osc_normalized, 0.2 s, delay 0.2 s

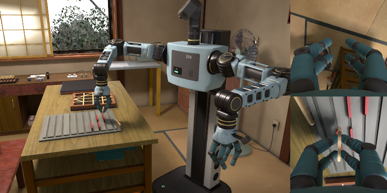R 478 -252 82, 2 2 -100, 83 -55 0, 0, tips 19 -6 131, 19 9 131, -19 9 131, -19 -7 130. L 424 483 89, 0 5 -100, 99 -14 0, 24, tips 19 20 131, 19 -20 131, -19 -20 130, -19 21 131. Base. Camera 1133 915 587, -60 -74 -31, -77 63 0

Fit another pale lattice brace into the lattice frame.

[-0.111, -0.265, 0.001, 0.010, -0.012, -0.163, 1.00, 0.000, 0.000, 0.000, 0.000, 0.000, 0.000, 0.000, 0.000, 0.000, 0.000, 0.000, 0.000, 0.000, 0.000, 0.000, 0.000, 0.000, 0.000, 0.56, 0.000, 0.000, 0.000, 0.000, 0.000, 0.000, 0.000, 0.000, 0.000, 0.000, 0.000, 0.000, 0.000, 0.000, 0.000]
